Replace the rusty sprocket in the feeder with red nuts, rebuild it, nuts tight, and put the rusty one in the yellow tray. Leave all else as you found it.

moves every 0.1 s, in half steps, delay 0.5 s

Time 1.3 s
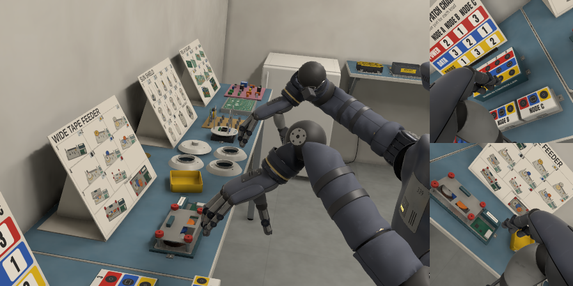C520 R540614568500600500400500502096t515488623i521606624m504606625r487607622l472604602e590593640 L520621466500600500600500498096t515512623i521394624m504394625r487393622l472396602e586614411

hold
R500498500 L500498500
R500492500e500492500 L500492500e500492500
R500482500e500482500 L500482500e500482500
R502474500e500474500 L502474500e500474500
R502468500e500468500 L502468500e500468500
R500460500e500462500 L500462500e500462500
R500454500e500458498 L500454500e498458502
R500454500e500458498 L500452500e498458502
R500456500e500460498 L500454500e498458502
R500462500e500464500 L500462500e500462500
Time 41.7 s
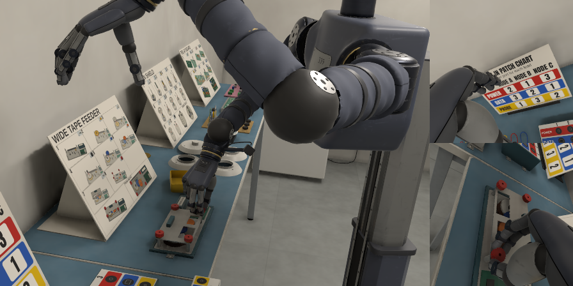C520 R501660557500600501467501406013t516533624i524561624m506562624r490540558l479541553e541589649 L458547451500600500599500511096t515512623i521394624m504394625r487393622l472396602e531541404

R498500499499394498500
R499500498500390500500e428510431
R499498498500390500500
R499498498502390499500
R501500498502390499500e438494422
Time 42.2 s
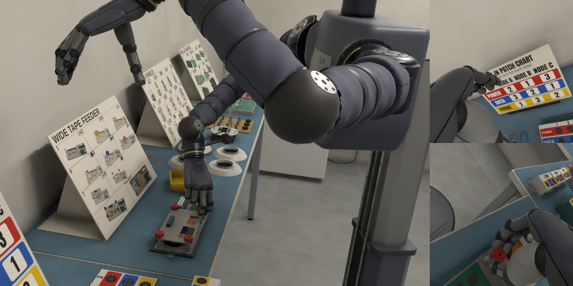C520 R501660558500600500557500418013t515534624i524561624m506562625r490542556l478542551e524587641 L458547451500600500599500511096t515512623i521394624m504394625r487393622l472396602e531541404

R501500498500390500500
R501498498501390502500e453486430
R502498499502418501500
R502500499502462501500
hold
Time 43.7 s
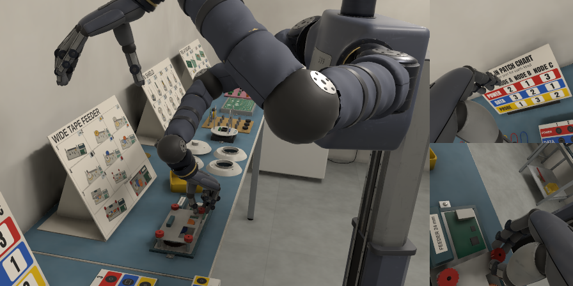C520 R501660557500600500586500552015t515532624i524562624m506562625r490542556l478542551e500586611 L458547450500600500599500511096t515512623i521394624m504394625r487393622l472396602e531541404

R501500502501600502500t500498500i500501500m500501500r500499502l500499501e545498570
R501500502498604501500t500498500r500499506l501498505
R501500502498606501500i499502501l500499504
R501500502498606501500l500499503
R501500502498606501500t500499501r500500502l501498503
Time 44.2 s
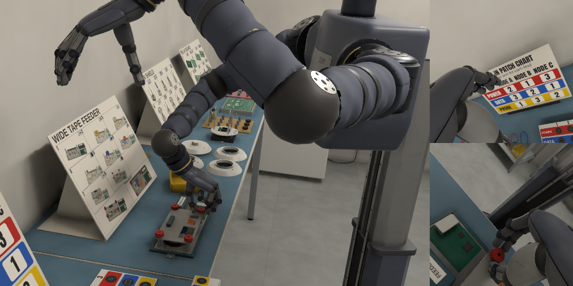C520 R501660557500600500600500496022t515529624i524565625m506566625r490542556l478542551e507588621 L457547450500600500599500511096t515512623i521394624m504394625r487393622l472396602e531541404

R501500502500604500500t500499500r500500502e561478560
R502498499501600502500t500499500r500500502l501499503e564490548
R501498498499594502500r500500502e574510535
R501500498499586502500r500500502
R504500499499580502500l500501501
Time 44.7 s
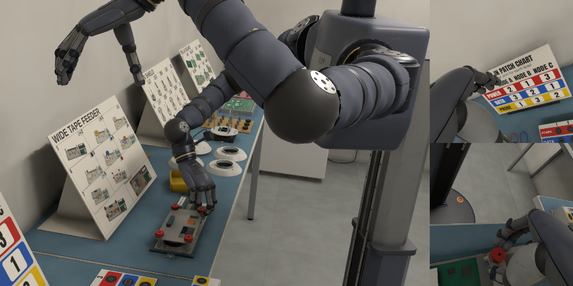C520 R501660557500600500550500413025t515527624i524567625m506567625r490540562l478539556e523586640 L458547451500600500599500511096t515512623i521394624m504394625r487393622l472396602e531541404

R503500497501580502500r500500501
R501500498500584500500
R499500498501592502500e590576464
R499500498501600502500
R500498500501606502500
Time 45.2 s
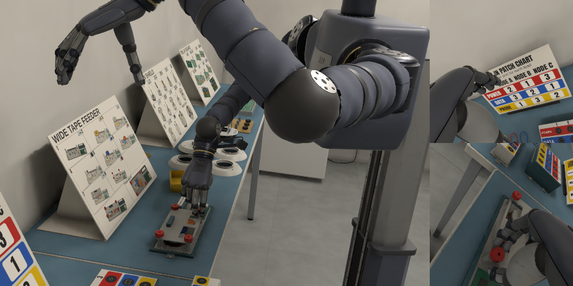C520 R501660557500600500466500406026t515526624i524567626m506567625r490540565l479538559e540588649 L458547451500600500599500511096t515512623i521394624m504394625r487393622l472396602e531541404

R500498500502608501500
R499500498504608501500
R499500498504608499500e553570356
R501500498502606499500
R501500498502606499500
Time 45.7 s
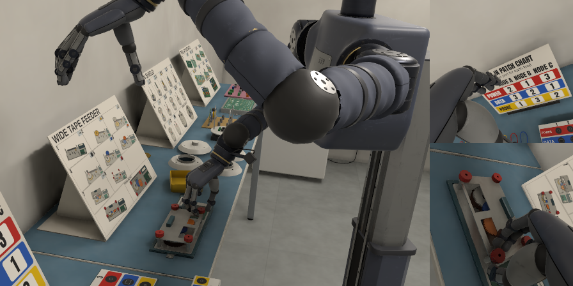C520 R501660557501600499406500467026t515526624i524567626m506567625r490540566l479539559e564608637 L458547451500600500599500511096t515512623i521394624m504394625r487393622l472396602e531541404

R501500498502590499500e501526373
R501498498502550499500
hold
R500500500
hold
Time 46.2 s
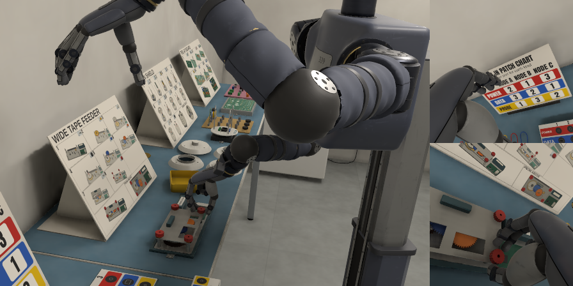C520 R501660557500600499422501563026t515526624i524567626m506567625r490540566l479539559e578625599 L458547450500600500599500511096t515512623i521394624m504394625r487393622l472396602e531541404

Rt500504500i500495500m500496501
hold
R499500498502494499500t500504500i500494500m500496500
R500500500502484499500t500504500m500496500
R501500502500468500500t500501500i500499500m500498500
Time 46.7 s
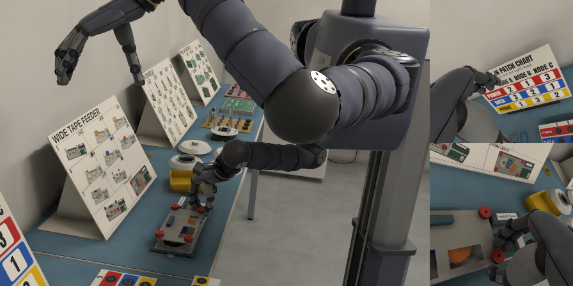C520 R501660557500600500438500578026t515526624i524567626m506567625r490540566l479539559e577627590 L458547451500600500599500511096t515512623i521394624m504394625r487393622l472396602e531541404

R502500501498442501500t501508498i499495498m500495498r500500499l500500499
R501500502500420500500t501516495i499492497m500493496r500500497l500500497e490476613
R501500502500404500500t501519493i498490496m499491495l501500497
R501500502498394501500t500520493i498489496m499491496r500500497
R501498502498390501500r500500497l501501498e439424644
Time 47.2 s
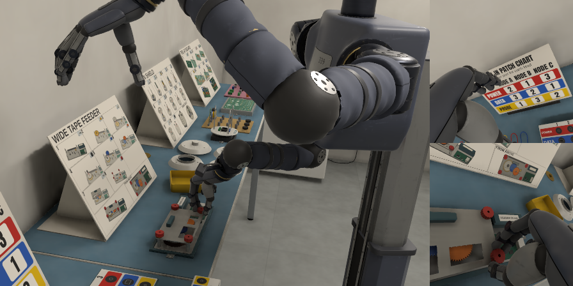C520 R501660557500600501428500569017t515530624i524562626m506562626r490540566l479539559e577626595 L458547450500600500599500511096t515512623i521394624m504394625r487393622l472396602e531541404

R501498502500390500500l501501498
R500500500499390498500r500500497l500500498
R500500500498394499500r500500497l500500498
R499498502498402499500
R499498502499410498500t500518494i499490497r500501497l500501498
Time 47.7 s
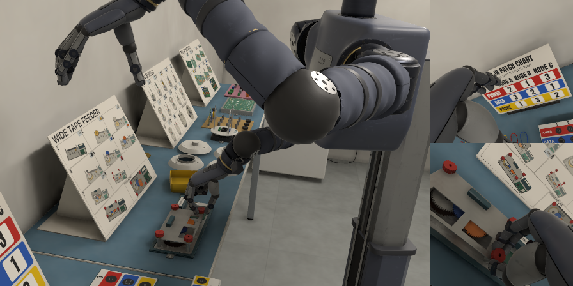C520 R501660557500600501401500486013t516533624i523560625m505560624r490540562l479539556e569614629 L458547450500600500599500511096t515512623i521394624m504394625r487393622l472396602e531541404

R497500503498416501500
R496500501498418501500
R496500501499418498500t501516494i498491497m500492497r500501499l500501499
R496500501499412498500t500515495i498492497
R498500501499406498500t500514495m500493497r499501499l500501499
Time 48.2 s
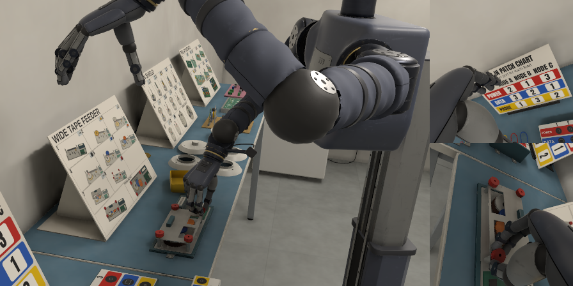C520 R502660557500600501455501411013t515533624i523560625m505561625r490540558l479540553e544591648 L458547451500600500599500511096t515512623i521394624m504394625r487393622l472396602e531541404

R498500499500398500500r499501499e433508448
R498500499500392500500
R498498499499390498500t501516495m500492497r500501500
R498496499501390498500t501517494i498491497m500491496
R498496499502390499500t502518494
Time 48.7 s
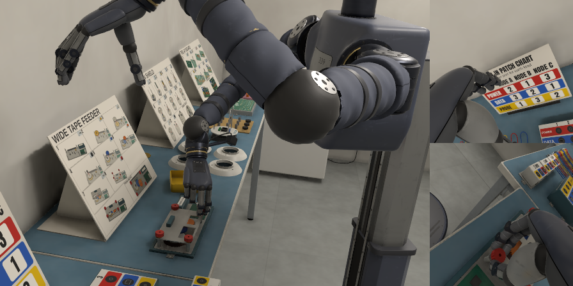C520 R501660557499600500534500406013t515533624i524560625m506561625r490542556l478542551e527586644 L458547451500600500599500511096t515512623i521394624m504394625r487393622l472396602e531541404

R499496496502388499500e434488421
R499496496502388499500
R498496499502392501500t501518494m500492497
R499496498502428501500
R499496498502470499500
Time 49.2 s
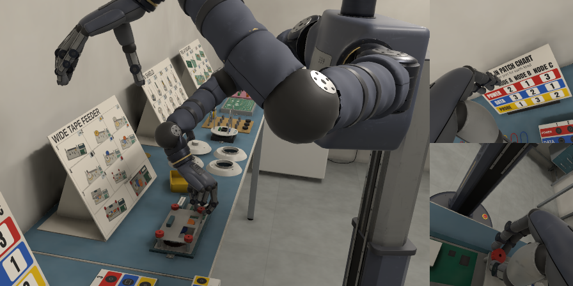C520 R501660557500600499598500480013t514532624i523560625m506561625r490543556l478542551e509588625 L457547451500600500599500511096t515512623i521394624m504394625r487393622l472396602e531541404

hold
Rt500512497i499493498m500493498r500501499
Rt500510497i499494498m500494498
R499494498
R500486500500502500500t501510497i499495499m500495498
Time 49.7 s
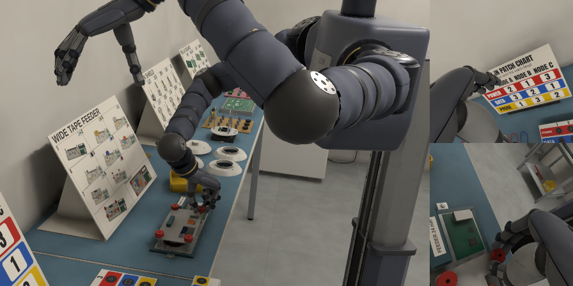C520 R501659557500600500585500552013t515532624i523560625m506561625r490543556l478542551e500586611 L458547450500600500599500511096t515512623i521394624m504394625r487393622l472396602e531541404

R496480501500520500500t501509498e498486513
R490478503500544500500
R474484505500562500500t500508498i499496498m500496498
R459492510500570500500t500508498
R443496512500578500500t500507498i500497499m500497499
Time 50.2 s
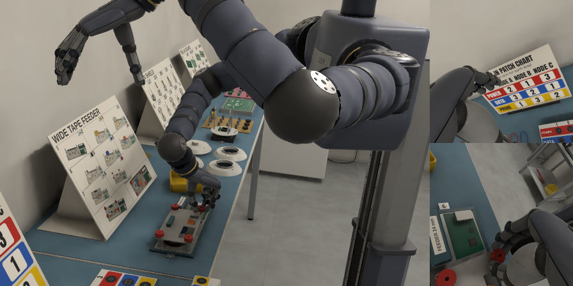C520 R501658557500600500585500552014t514532624i524560625m506561625r490544556l478542551e500585612 L458547450500600500599500511096t515512623i521394624m504394625r487393622l472396602e531541404

R430498516500584500500t500508498m500496499
R423500516498588501500t501510497i499495499m500495498
R421500516499590502500t501511496i499494498m500494497e518494532
R419500517501590502500t501513496i499493498m500492497e517492531
R421500516501592502500i499493498e518496528
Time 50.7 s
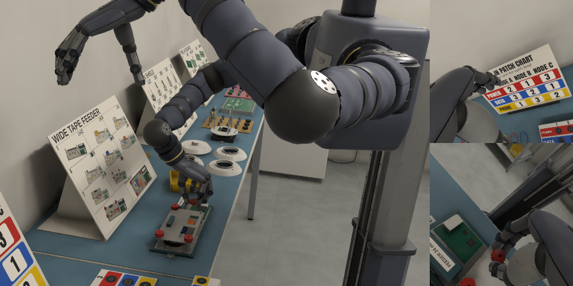C520 R490654559500600500599500488015t514531624i524560625m506561625r490544556l478542551e503583620 L458547451500600500599500511096t515512623i521394624m504394625r487393622l472396602e531541404

R433516513498590501500t501515496i498492498m500492497e525504528
R449534510499586502500
R471546506501582502500t502514496
R490550501501576502500t501512497i499494498m500493498
R501544498501568502500t501509497i499495498m500495498
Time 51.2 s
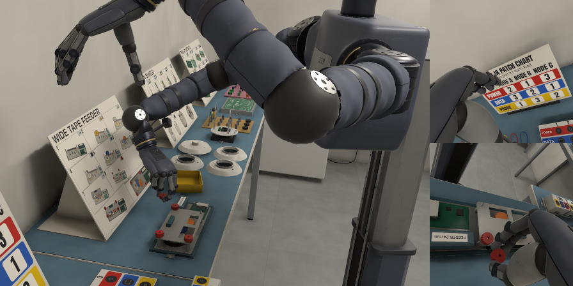C520 R470654563500600500562500422013t514532624i524559625m506561625r490544556l478542551e508582628 L458547451500600500599500511096t515512623i521394624m504394625r487393622l472396602e531541404

R505532496499560502500t501508498i499496498
R503524497499538502500t501506499i499497499m500496499r500499501
R502520499t501506499m500497499r500499502l501499501
R501514498500502500500i500498499l501499502
Rt500505499r500499502
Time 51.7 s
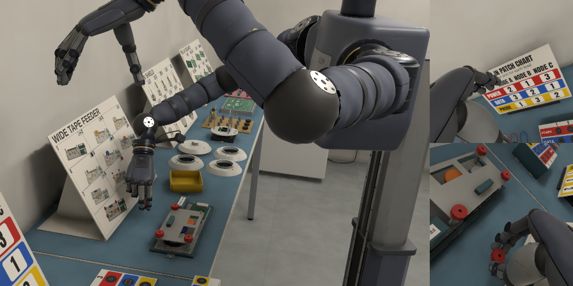C520 R462665565501600501491501400014t515531624i524559626m507561626r490544556l478542551e516586635 L458547451500600500599500511096t515512623i521394624m504394625r487393622l472396602e531541404

R502504499m500498499r500499502l500500502
Ri499498500
Rt500507498i499497500m499497499
Rt501508498e506508498
Rt501507498e517524495
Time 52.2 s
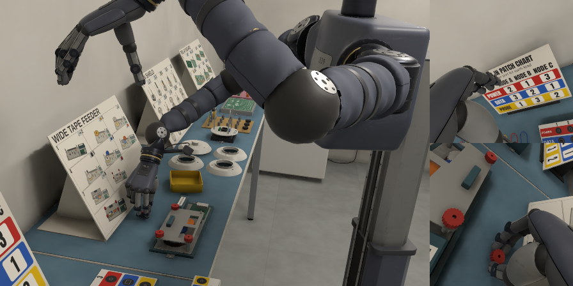C520 R462669564500600500474500404015t515530625i524560625m507561626r490542558l479541552e519587636 L458547451500600500599500511096t515512623i521394624m504394625r487393622l472396602e531541404

Rt500506499i500498499e524536491
Rt500505499m500498499e528538488
Rr500500501l501499501e529540484
Re528540482
Rt500506499e528540480
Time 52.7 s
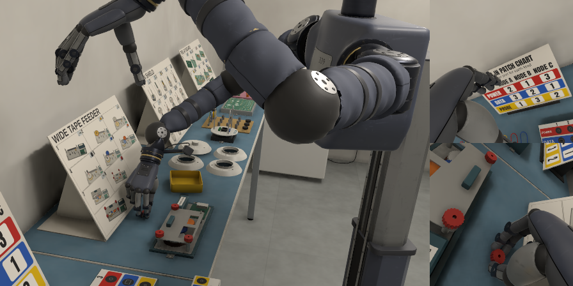C520 R462669564500600500474500404015t515530624i524559626m506561626r490541559l478541554e521590636 L458547451500600500599500511096t515512623i521394624m504394625r487393622l472396602e531541404

Rt500507498i499497499e528542475
Rm500497498r500500499e529542471
Rt500506498l500501499e528540467
Rt501507498m500496499e526538468
Rt501511497i499495499m500495499r500501499l500501499
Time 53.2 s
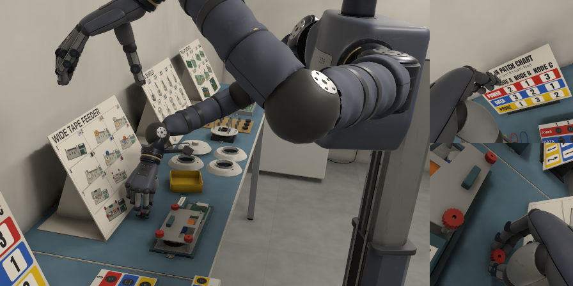C520 R462669564500600500474500404015t515531625i524560625m506561626r490541560l479540555e528600632 L458547450500600500599500511096t515512623i521394624m504394625r487393622l472396602e531541404

Rt501515496i499493498m500493498r499501498l500500498
Rm500493497l500501498
Rt501514496r500501498
Rt501511497i499495499m500494498r500501498
Rt500507498i499497499m500496499
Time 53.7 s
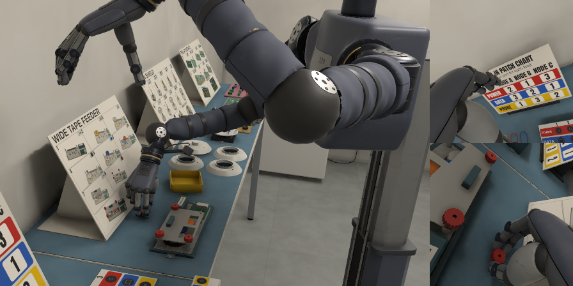C520 R463669564500600500474500404014t515531624i524560625m506561626r490542559l479541554e534609625 L458547450500600500599500511096t515512623i521394624m504394625r487393622l472396602e531541404

R502502499t500502500i500499500m500499500r500499500
Rt500499500i500501500m500501500r500499501
R502500499t500498500i500503500m500503500
R500498500500502500500t500497500i500504500m500504500
R500492500500512500500t500496500i500506500m500506500r500500501l500499501
R500482500500528500500t500496500i500507500m500506500r500500503l500498503
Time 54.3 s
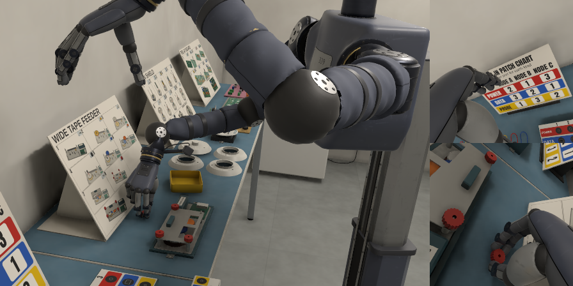C520 R462669564500600500474500404014t515531624i524559626m506561626r490543556l478542552e534609625 L458547450500600500599500511096t515512623i521394624m504394625r487393622l472396602e531541404

R502474499500552500500t500498500r500499504l500500503e540512507
R502468499500572500500m500501500l501499505e553522497
R503460497500586500500l500500503e560534477
R507454496502596499500r500500502e562546449
R527458492502604499500r500500502l500500502e573556419
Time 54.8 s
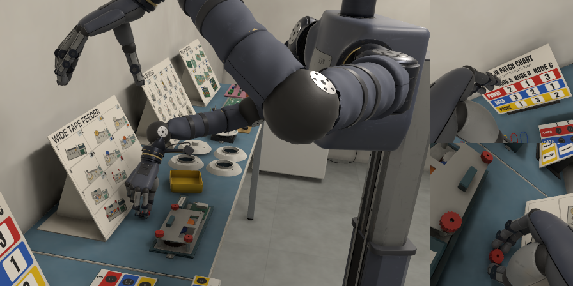C520 R462667564500600500464500407025t515526624i524566626m506567626r490542558l478541553e536609626 L457547450500600500599500511096t515512623i521394624m504394625r487393622l472396602e531541404

R547468489500608500500e582558392
R559482489500608500500r500500502e583550375
R563496488502606499500r500500502l501499501e552530398
R557502488502602499500e505512445
R545506489502594499500e474504466
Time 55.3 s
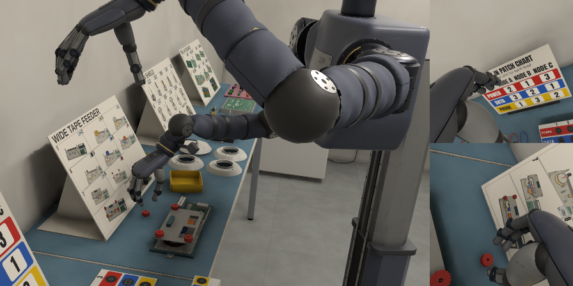C520 R465657563500600500407500464028t515525624i524569626m506568626r490541563l478540557e553620617 L458547451500600500599500511096t515512623i521394624m504394625r487393622l472396602e531541404

R529512494501584498500r500499501e475506449
R519518495501570498500e487506431
R512518492501542498500
R507516494501516498500
R502516499
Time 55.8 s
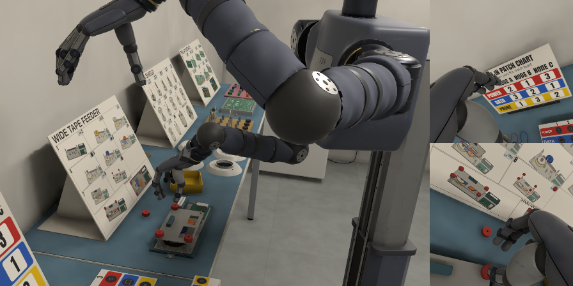C520 R480655561499600499418500557028t515525624i524569626m506568626r490541565l479539559e563627596 L458547450500600500599500511096t515512623i521394624m504394625r487393622l472396602e531541404

R501516502
R501510502
hold
hold
Rt500505500i500494500m500494500
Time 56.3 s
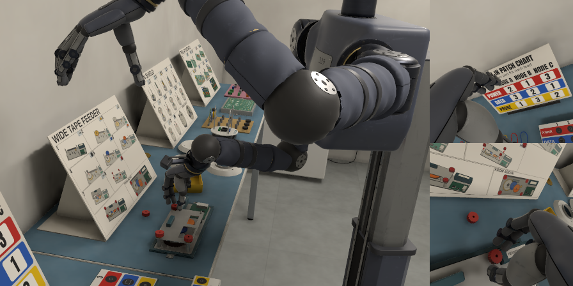C520 R483660560500600500442500582028t515525624i524569626m506568626r490540566l479539559e562628586 L458547450500600500599500511096t515512623i521394624m504394625r487393622l472396602e531541404

R500500500500498500500
Rt500505500i500494500m500494500
R500500500500498500500t500505500i500496500
Rt501505499i499496499m500496499
R500502500500496500500t501511497i499494498m500494497r500500497l500500498
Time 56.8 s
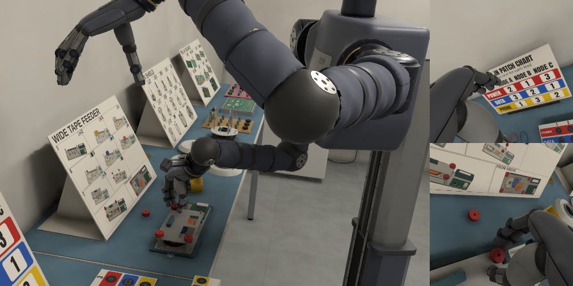C520 R483661560500600500442500581026t515526624i524568626m506567626r490540566l479539559e563628586 L458547450500600500599500511096t515512623i521394624m504394625r487393622l472396602e531541404

R500502500500484500500t501512496i499494498m500493497
R500500500500468500500t501511496m500494497r500500497l501500497
R500500500500450500500t501511496i499493498m500493497r500500497
R500500500498436501500r500500497l501501498e508486585
R501500502498420501500t500514496i498492497m500492497r500500497l500500498
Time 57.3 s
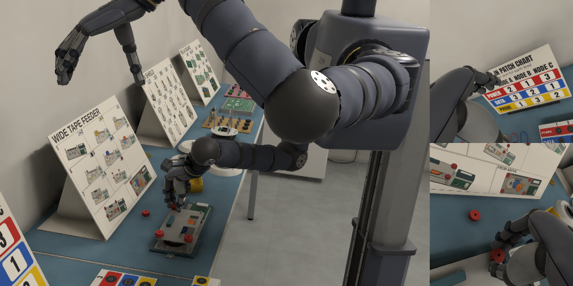C520 R483661560500600500440500580015t515531624i524561625m506562626r490540565l479539559e563628586 L458547450500600500599500511096t515512623i521394624m504394625r487393622l472396602e531541404

R501500502500406500500t500516495i498492497r500500497l500500498
R500500500500402500500t500517495i498491497m499492497l500500498e476448629
R500500500498402501500t501518494i498490497m499491496r500501497l500501498
R500500500498400501500l500501498
R500500500499400498500t500514496i499492498m500493497l500501498
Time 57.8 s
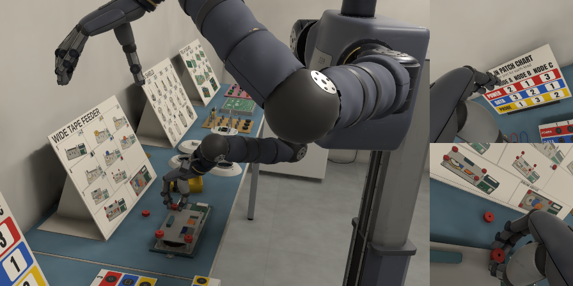C520 R483661560500600500405500531014t516532624i524561625m507560625r490540560l479540555e564624606 L458547451500600500599500511096t515512623i521394624m504394625r487393622l472396602e531541404

R500500500499402498500t500513496i499493498m500494498r499501499
R501500502498406499500l500501499
R501500502498410499500t500512497i499494498r499502499
R500500500500414500500e415434516
R501502502500418500500t500511497m500494498e416444499
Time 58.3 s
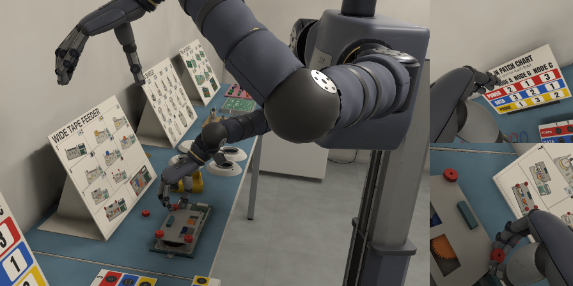C520 R483661560500600501414500448013t515532624i523561625m506560625r490541557l479541552e552606637 L458547451500600500599500511096t515512623i521394624m504394625r487393622l472396602e531541404

R499500502499418498500t500510497i499495499m500495498
R499500502499416498500
R500500500499408498500t500508498m500496498
R500502500500402500500t499507498i500495498e438508443
R499502498500400500500t499506498
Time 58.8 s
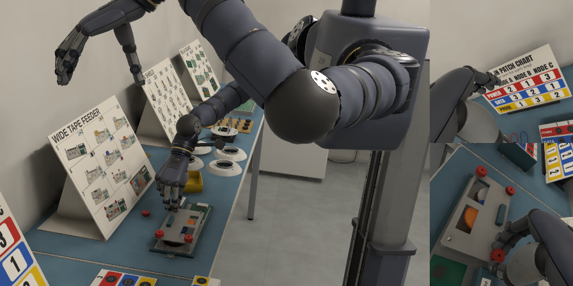C520 R483661560499600501482500402014t515532624i524561625m506560626r490543556l478542551e530587644 L458547450500600500599500511096t515512623i521394624m504394625r487393622l472396602e531541404

R498500499502398499500i500496499r500500501l500500501
R499500498502398499500t500508498i499496499
R499500498500400500500t500512497i499494498m500494498e443490431
R500500500500400500500t500513497r500501499l501500500
R499500498502400499500t500513496i499494498l501500499e457486437
